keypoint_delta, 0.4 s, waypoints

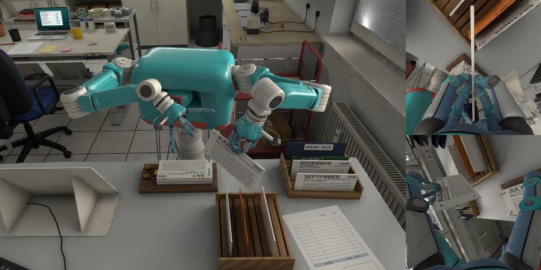R -40 588 847, 70 64 -31, -3 46 89, 126, tips 0 -95 108, 96 0 108, 0 94 109, -95 0 109. L 95 581 746, -32 94 9, 8 12 -99, 4, tips 0 8 123, 9 0 123, 0 -9 122, -8 0 123. Base. Camera 1583, -1 57 82, 100 2 0

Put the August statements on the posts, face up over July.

R496508488537457521514491499t500500500i500500500m500501499r499500499 L500504526472488510491496498t500489494i486499491m499514491r512499493 B500500500
